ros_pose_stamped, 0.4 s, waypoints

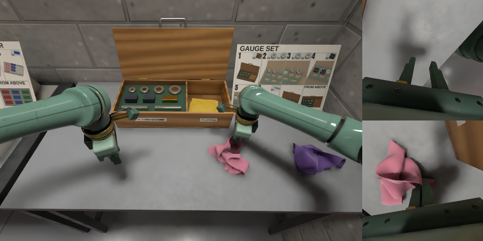R 494 -210 51, 0 0 -100, 96 -27 0, 2. L 378 193 144, 0 0 -100, -94 -34 0, 32. Base. Head 0 50. Camera 126 0 602, 64 0 -77, 0 -100 0
right_pose: {position: {x: 0.4937, y: -0.2103, z: 0.0511}, orientation: {x: -0.797, y: -0.605, z: 0.000, w: 0.001}}
right_gripper: {position: 0.0019}
left_pose: {position: {x: 0.3783, y: 0.1926, z: 0.1436}, orientation: {x: 0.818, y: -0.575, z: 0.000, w: 0.001}}
left_gripper: {position: 0.0320}
base: {forward: 0.0000, left: 0.0000, turn_left: 0.000}
head: {pan: -0.002, tilt: 0.872}

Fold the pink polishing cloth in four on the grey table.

right_pose: {position: {x: 0.4845, y: -0.2064, z: 0.0951}, orientation: {x: -0.797, y: -0.604, z: 0.002, w: 0.002}}
right_gripper: {position: 0.0001}
left_pose: {position: {x: 0.3790, y: 0.2129, z: 0.1481}, orientation: {x: 0.818, y: -0.575, z: 0.000, w: 0.001}}
